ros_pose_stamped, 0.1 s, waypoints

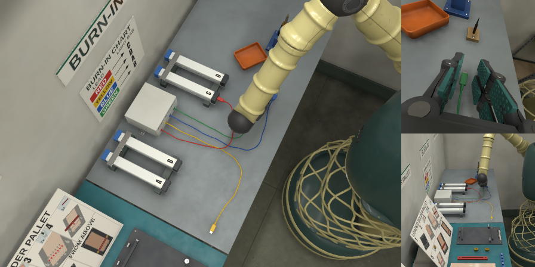R 542 -51 46, -13 -80 -59, -99 16 0, 26. Camera 490 598 1307, 15 -31 -94, -92 -40 -2
pose: {position: {x: 0.5416, y: -0.0512, z: 0.0458}, orientation: {x: 0.579, y: -0.678, z: 0.292, w: 0.346}}
gripper: {position: 0.0261}

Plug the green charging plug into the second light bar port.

pose: {position: {x: 0.5391, y: -0.0607, z: 0.0332}, orientation: {x: 0.582, y: -0.677, z: 0.292, w: 0.344}}
gripper: {position: 0.0262}
